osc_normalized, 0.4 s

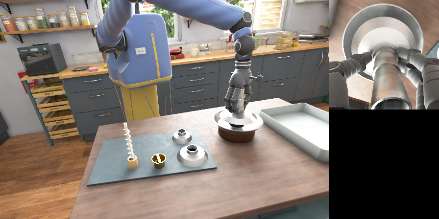R 825 130 924, 4 -3 -100, 10 -99 4, 45, tips 0 -34 176, 15 32 178, -15 33 178. Base. Camera 1309 -487 1275, -81 41 -42, 48 87 -8

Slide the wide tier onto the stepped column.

[0.001, 0.005, -0.059, 0.001, 0.004, 0.000, 0.61, 0.000, 0.000, 0.000, 0.000, 0.000, 0.000, 0.000, 0.000, 0.000, 0.000, 0.000, 0.000]
